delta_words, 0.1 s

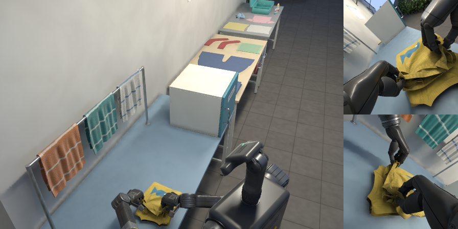R -48 1356 1022, -14 98 14, -73 -20 66, 1, tips 16 44 122, 23 60 126, 6 60 127, -13 50 122, -28 52 109. L -200 1357 1058, 8 98 18, -39 20 -90, 0, tips 22 -51 120, 21 -64 127, 5 -44 120, -13 -49 122, -27 -51 109. Base. Camera 1439, -1 58 82, 100 2 0

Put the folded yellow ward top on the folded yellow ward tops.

R left 1 down 5 near 3 tipaway 0 close 1t505535478i496473487m498483491r500500500l500500500 L down 4 near 2 tipaway 0t499471480i498533485m500501499r500500500l500500500 B500500500
